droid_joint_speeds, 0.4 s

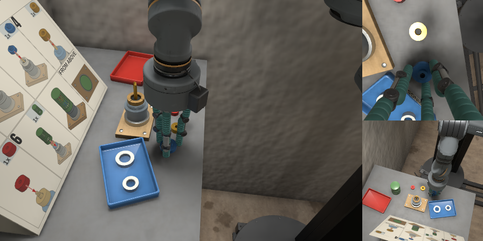R joints 28 -36 52 130 0 -2 -107, 471 -38 27, 0 0 -100, -90 -45 0, 35. Torso joints 851. Base. Camera 438 352 485, 2 -71 -70, -99 -9 7

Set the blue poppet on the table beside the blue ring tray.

[0.00, 0.00, 0.13, -0.06, 0.02, -0.08, 0.02, 0.80, 0.000, 0.000, 0.000, 0.000]
